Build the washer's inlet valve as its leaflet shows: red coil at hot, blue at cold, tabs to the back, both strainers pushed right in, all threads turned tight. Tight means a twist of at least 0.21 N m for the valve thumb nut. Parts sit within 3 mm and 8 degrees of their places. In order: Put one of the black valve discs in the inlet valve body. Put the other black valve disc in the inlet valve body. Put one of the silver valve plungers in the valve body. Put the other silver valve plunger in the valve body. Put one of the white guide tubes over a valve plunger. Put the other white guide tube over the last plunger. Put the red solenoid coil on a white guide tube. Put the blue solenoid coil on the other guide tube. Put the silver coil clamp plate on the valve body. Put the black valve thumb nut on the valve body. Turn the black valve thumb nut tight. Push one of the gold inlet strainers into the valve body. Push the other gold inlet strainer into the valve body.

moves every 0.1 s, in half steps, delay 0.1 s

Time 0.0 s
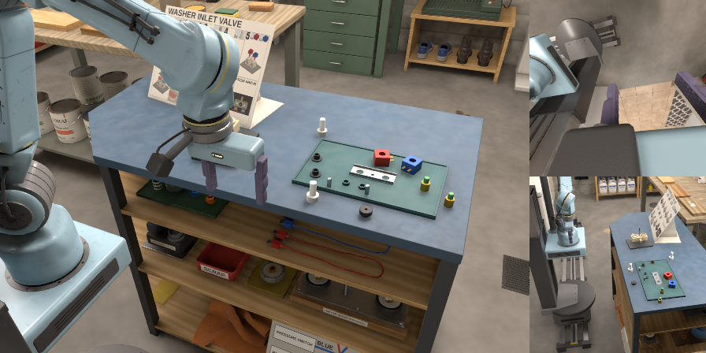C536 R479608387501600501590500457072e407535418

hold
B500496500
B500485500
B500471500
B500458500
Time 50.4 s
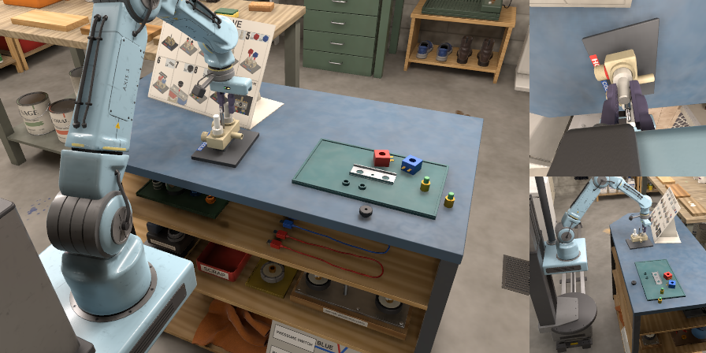C536 R469648524500600500593500464020e438555461

hold
R500498500
R498488499
R497474501
R505460499
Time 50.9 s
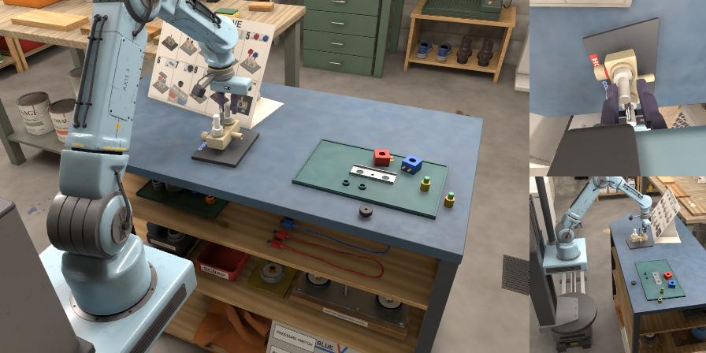C536 R469647524500600500593500464025e438555461

R519454495
R549466482500498500500
R579486472500496500521
R595504467500494500500
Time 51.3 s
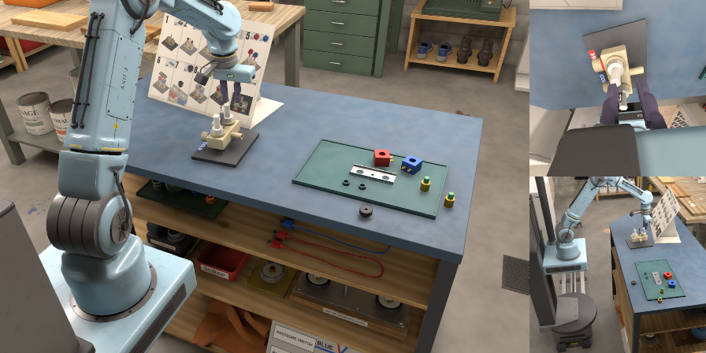C536 R474638522500600500593500464025e440552457

R598514467499492502500
R599518465499492502500
R599518465500492500500
R597518464501490498500
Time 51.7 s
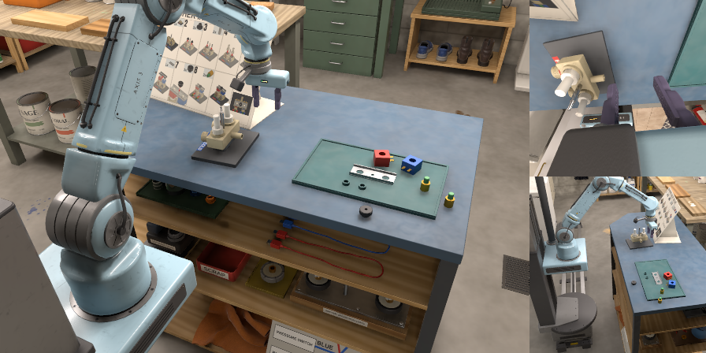C536 R495641515499600499595501469046e451555456

R599520465501490498500
R599520465500490500500
R599520465500490500500
R599518465500492500500
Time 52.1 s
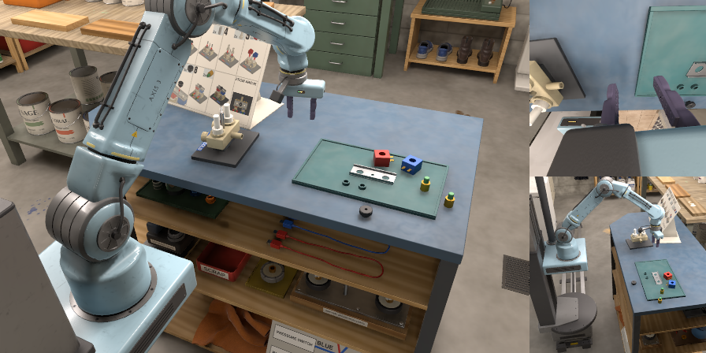C536 R517645507500600500597500477046e464560455

R599518465500492500500e558540496
R599518465500492500500
R596518466501492498500
R599520465501492498500
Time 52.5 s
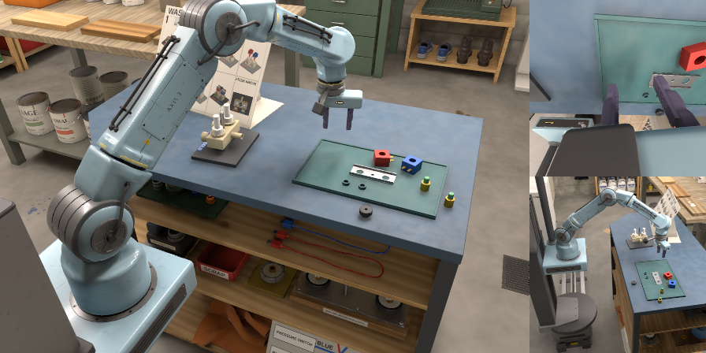C536 R538649499499600500599501483046e478569454

R595524467500492500500
R583530472500494500500
R567534476
R541530485
